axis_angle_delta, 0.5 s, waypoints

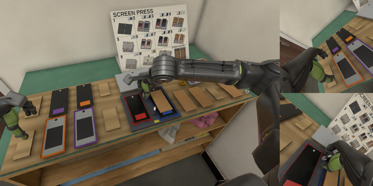R 480 -177 40, 0 0 -100, 100 0 0, 23, tips 15 28 124, 24 66 125, 7 66 125, -10 41 65, -22 40 59. L 417 223 106, 0 0 -100, -100 0 0, 70, tips 15 -4 124, 24 -89 125, 7 -89 125, -10 -41 66, -22 -39 60. Base. Head -19 46. Camera 98 -26 466, 66 -23 -72, -32 -95 0

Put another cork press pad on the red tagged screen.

right position: -0.2 -0.4 5.6; rotation: -0.99 0.06 -0.16 0.6; gripper: 4.1; thumb: 0.0 -1.3 0.0; index: 0.0 1.2 0.0; middle: 0.0 1.2 0.0; ring: 0.0 0.0 0.0; little: 0.1 -0.1 0.1
left position: -0.1 -0.1 0.0; gripper: 7.0; thumb: 0.0 0.0 0.0; index: 0.0 0.0 0.0; middle: 0.0 0.0 0.0; little: 0.0 0.0 0.0
base: 0.0 0.0 0.1
